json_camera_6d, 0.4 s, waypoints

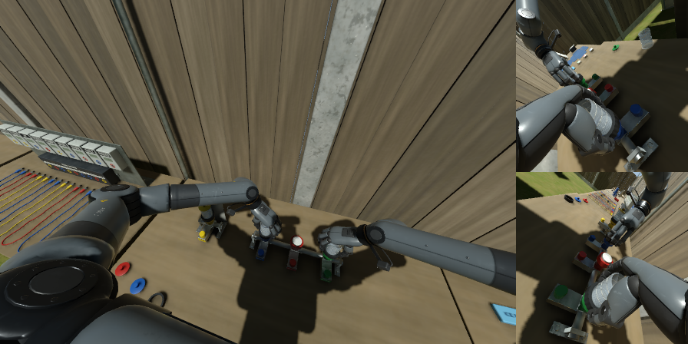R 281 293 648, 0 73 68, -90 -29 32, 53, tips 19 13 124, 27 82 125, 6 83 125, -15 77 121. L 30 241 709, 2 73 68, -87 -32 37, 53, tips 16 -14 123, 27 -83 125, 6 -83 125, -15 -76 121. Base. Camera 777, 0 -73 -68
{"right": {"position": [0.281, 0.293, 0.648], "rotation": [-0.433, 0.616, -0.658, -0.901, -0.293, 0.319], "gripper": 0.053, "thumb": [0.019, 0.013, 0.124], "index": [0.027, 0.082, 0.125], "middle": [0.006, 0.083, 0.125], "ring": [-0.015, 0.077, 0.121]}, "left": {"position": [0.030, 0.241, 0.709], "rotation": [-0.487, 0.603, -0.632, -0.873, -0.322, 0.365], "gripper": 0.053, "thumb": [0.016, -0.014, 0.123], "index": [0.027, -0.083, 0.125], "middle": [0.006, -0.083, 0.125], "ring": [-0.015, -0.076, 0.121]}, "base": [0.000, 0.000, 0.000]}

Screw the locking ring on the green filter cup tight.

{"right": {"position": [0.280, 0.291, 0.650], "rotation": [-0.682, 0.513, -0.521, -0.731, -0.469, 0.495], "gripper": 0.038, "thumb": [0.016, 0.029, 0.122], "index": [0.026, 0.073, 0.124], "middle": [0.006, 0.077, 0.124], "ring": [-0.016, 0.077, 0.121]}, "left": {"position": [0.029, 0.240, 0.707], "rotation": [-0.735, 0.466, -0.492, -0.678, -0.492, 0.547], "gripper": 0.038, "thumb": [0.020, -0.027, 0.122], "index": [0.026, -0.071, 0.123], "middle": [0.006, -0.075, 0.124], "ring": [-0.016, -0.076, 0.121]}, "base": [0.000, 0.000, 0.001]}
